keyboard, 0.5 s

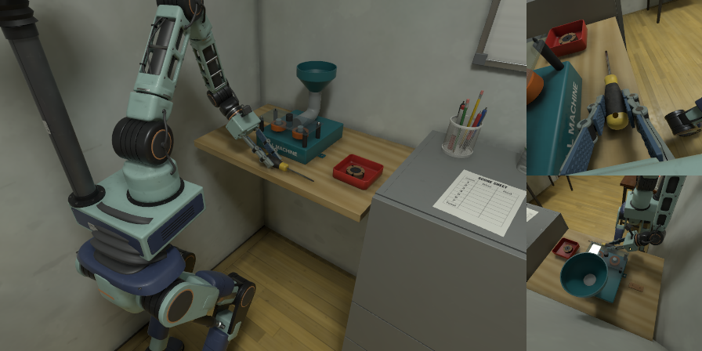R 13 601 968, 61 63 -48, -62 0 -78, 32. Base. Camera 1425, -1 57 82, 100 2 0

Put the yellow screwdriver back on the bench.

> z14
